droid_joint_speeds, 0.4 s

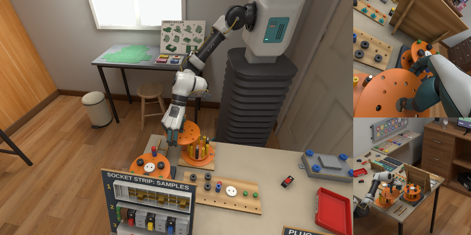R joints 9 41 107 24 -79 31, 475 -443 143, 0 0 -100, 94 -35 0, 56, tips 16 10 124, 24 82 125, 7 81 125, -10 43 56, -22 42 51. Torso joints 387. Base. Camera 978 -398 685, -76 -6 -65, -5 100 -4

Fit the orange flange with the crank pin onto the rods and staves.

[0.15, -0.64, 0.08, -0.57, -0.28, -0.21, 0.57, 0.000, 0.000, 0.000, 0.000, 0.000, 0.000, 0.000, 0.000, 0.000, 0.000, 0.000, 0.000, 0.000, 0.000, 0.000, 0.000, 0.000, 0.000, 0.000]
